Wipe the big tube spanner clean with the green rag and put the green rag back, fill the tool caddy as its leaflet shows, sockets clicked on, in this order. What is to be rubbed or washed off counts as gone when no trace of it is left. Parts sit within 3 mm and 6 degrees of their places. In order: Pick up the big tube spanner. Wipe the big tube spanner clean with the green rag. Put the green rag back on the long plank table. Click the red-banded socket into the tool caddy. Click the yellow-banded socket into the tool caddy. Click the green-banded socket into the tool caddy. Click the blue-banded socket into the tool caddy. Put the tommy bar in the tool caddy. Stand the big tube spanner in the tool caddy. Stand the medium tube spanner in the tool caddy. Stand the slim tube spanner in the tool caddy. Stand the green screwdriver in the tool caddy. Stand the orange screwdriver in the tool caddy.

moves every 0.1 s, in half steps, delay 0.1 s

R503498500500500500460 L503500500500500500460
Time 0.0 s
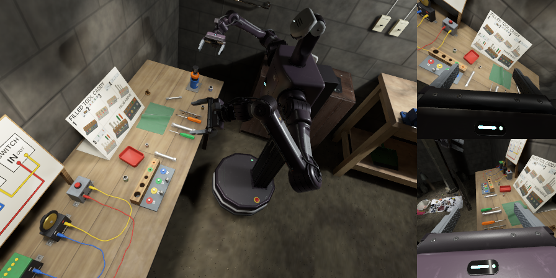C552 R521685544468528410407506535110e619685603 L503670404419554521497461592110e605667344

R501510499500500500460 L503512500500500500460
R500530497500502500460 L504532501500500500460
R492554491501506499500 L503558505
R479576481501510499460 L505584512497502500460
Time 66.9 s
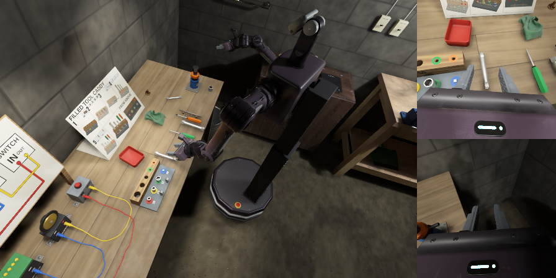C552 R543720622435556551562501579030e654720566 L483747419436566539551500586050e539629375

L543496605504520501500
L542498604504520501500
L542498604501520501500
L542498604501520501500
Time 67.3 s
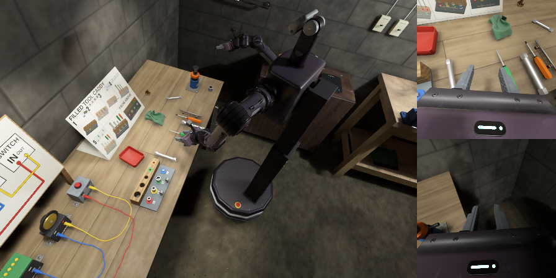C552 R543720622435556551562501579030e654720566 L491747443442564549564499577050e536633374

L542500604501520501500
L543502602501520501500
L543502602503520500500
L543502602503522500500
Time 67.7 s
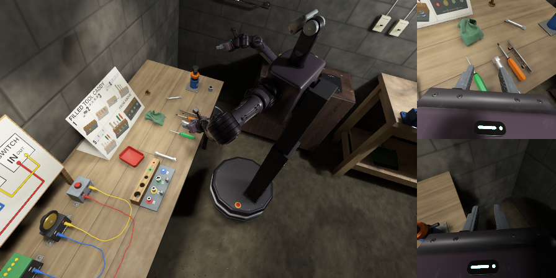C552 R543720622435556551562501579030e654720566 L500747466449564558575499566050e531645373

L543502602501520501500
L543504602501520501500
L543504602501520501500
L542504601501520501500
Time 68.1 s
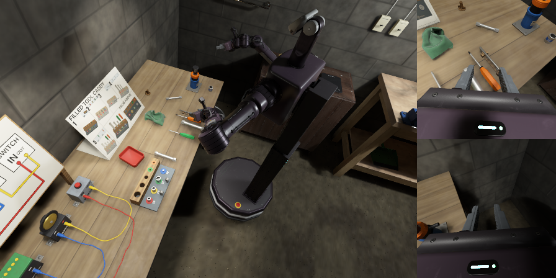C552 R543720622435556551562501579030e654720566 L509748489459562566584499554050e525664375

L543506599501520501500
L542508601503520500500e477590560
L543508602503520500500
L544508601501520501500
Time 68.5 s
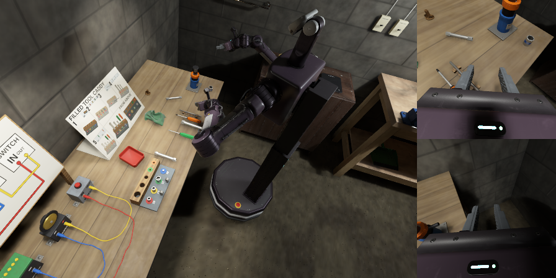C552 R543720622435556551562501579030e654720566 L518750512469561573591499540050e520685385

L543510599501520501500
L543512599501520501500
L543512597501520501500
L543514597501520501500
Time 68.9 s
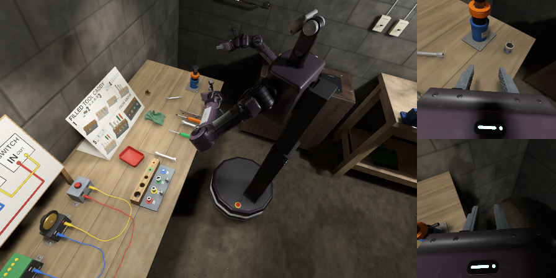C552 R543720622435556551562501579030e654720566 L527753535479560577597499526050e518702403

L541518595503520500500
L538522590503518500500
L528522565500512500500
L519520538500508500500
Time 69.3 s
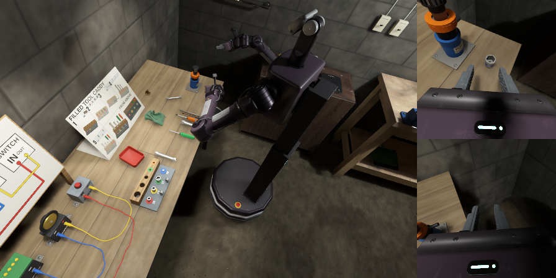C552 R543721622435556551562501579030e654720566 L535757556490559580599500512050e518711423

L508512515
L501502501
hold
hold
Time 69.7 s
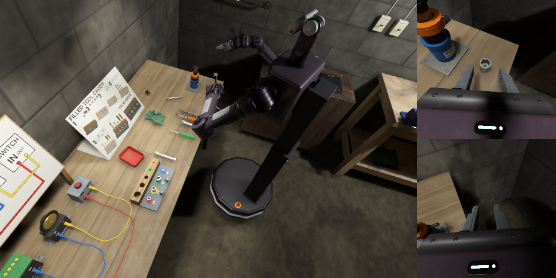C552 R543720622435556551562501579030e655720566 L537760559492559580600500510050e520713428

hold
hold
L498500496
L497500495
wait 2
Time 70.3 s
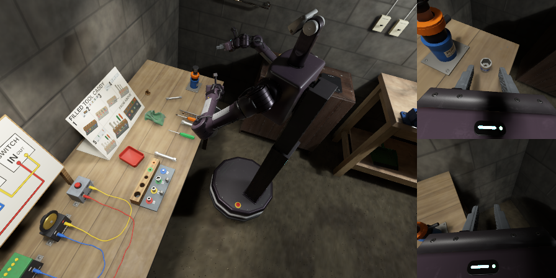C552 R543720622435556551562501579030e655720566 L536760559492559580599500510050e519713428

hold
L501502511500496500500
L500506524501488501500
L498512530501478501500
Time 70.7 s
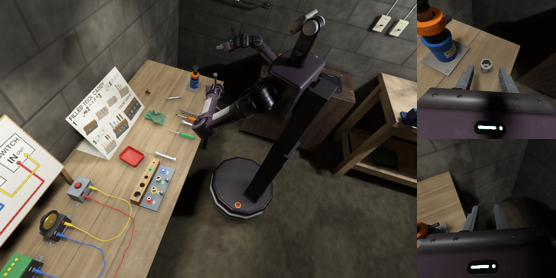C552 R543720622435556551562501579030e655720566 L536760561490559580599499513050e520714429

L496516531500470500500
L497520524500472500500
L498524517501478501500
L498528509
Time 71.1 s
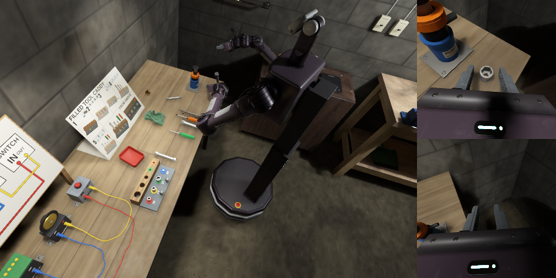C552 R543721622435556551562501579030e655720566 L535765568475559577595500532050e525718438

L499524504500496500500
L497514500
hold
hold
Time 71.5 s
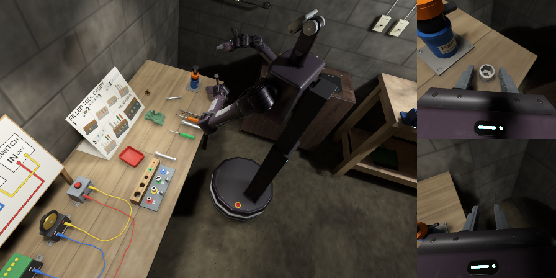C552 R543720622435556551562501579030e655720566 L534769569472559576594500535050e527719441

L503498497500500500460
L503498497500500500460
L500498497500500500460
L500498497
L500498497500500500461
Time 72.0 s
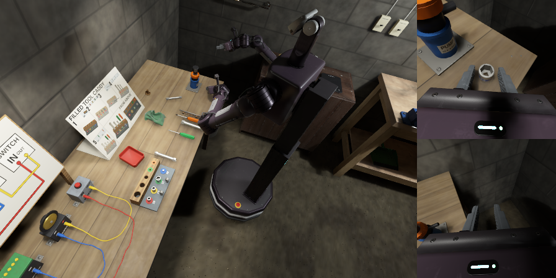C552 R543720622435556551562501579030e655720566 L535769569472559576594500535039e527720441

hold
hold
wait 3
L500478497
L500458497
